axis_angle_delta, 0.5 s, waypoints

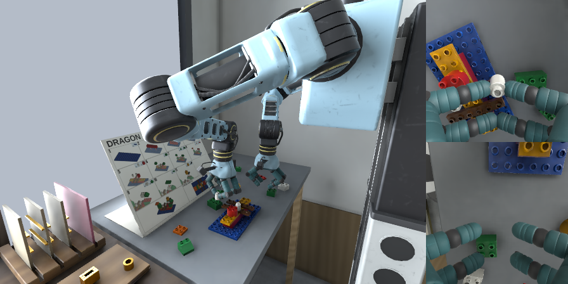R 248 -79 48, 1 1 -100, 100 6 1, 28, tips 19 -22 109, 19 22 109, -19 22 109, -19 -22 109. L 330 95 63, 0 1 -100, 93 -37 0, 10, tips 19 13 109, 19 -13 109, -19 -6 106, -19 6 106. Base. Camera 11 646 421, 52 -81 -26, -84 -54 0

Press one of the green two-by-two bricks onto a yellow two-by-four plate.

right position: -1.1 -6.2 -1.4; rotation: -0.51 0.14 0.85 0.7; gripper: 2.8; thumb: 0.0 0.0 0.0; index: 0.0 0.0 0.0; middle: 0.0 0.0 0.0; ring: 0.0 0.0 0.0
left position: -4.1 -5.2 -0.2; rotation: 0.00 0.00 1.00 23.1; gripper: 0.0; thumb: 0.0 -0.5 -0.3; index: 0.0 0.9 -0.6; middle: 0.0 0.2 -0.1; ring: 0.0 -0.2 -0.1
base: 0.0 0.0 0.0
